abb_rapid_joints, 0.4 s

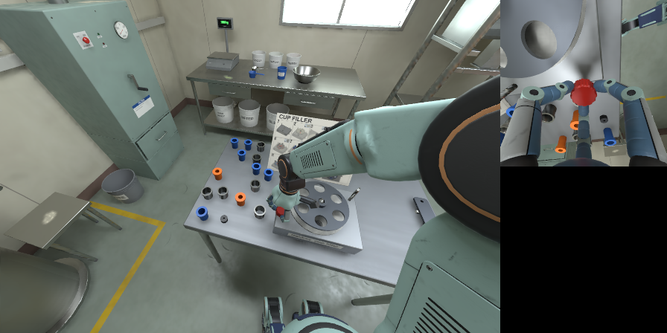R joints -18 12 125 -4 35 -107, 348 121 131, 0 1 -100, -62 79 1, 34, tips 0 -25 146, 22 13 146, -20 12 146. Torso joints 260. Base. Camera 52 216 706, 66 5 -75, 7 -100 0
MoveAbsJ [-18.1,11.9,124.5,-3.8,35.3,-107.0], vmax, fine, tool0;
g_MoveTo 33.6;
Set_thumb [0.0,-25.0,145.7];
Set_index [22.4,12.8,145.8];
Set_middle [-20.4,12.1,145.7];
Set_torso [259.7];
Set_base [0.0,0.0,0.0];

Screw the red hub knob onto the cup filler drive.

MoveAbsJ [-5.4,9.0,120.8,-1.4,41.6,-136.2], vmax, fine, tool0;
g_MoveTo 19.2;
Set_thumb [0.0,-15.8,142.0];
Set_index [10.5,5.0,140.7];
Set_middle [-9.6,5.3,140.8];
Set_base [-0.3,-0.2,0.0];
